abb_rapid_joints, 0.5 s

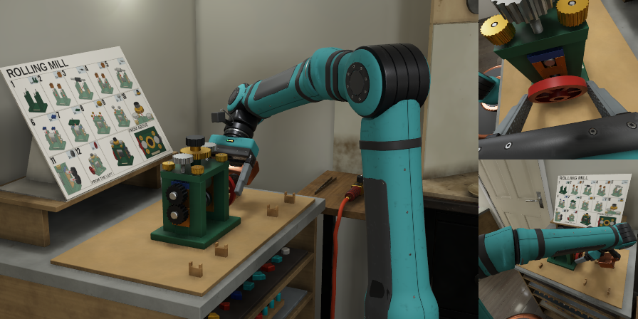R joints 45 4 105 34 101 48, 519 -285 83, 8 70 -71, 99 -11 0, 89. Camera -54 1172 576, 33 -91 -27, -94 -34 0
MoveAbsJ [45.1,4.1,104.9,34.1,100.6,48.4], vmax, fine, tool0;
g_MoveTo 89.4;

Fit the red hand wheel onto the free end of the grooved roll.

MoveAbsJ [44.1,3.3,105.8,34.6,100.1,49.1], vmax, fine, tool0;
g_MoveTo 79.3;
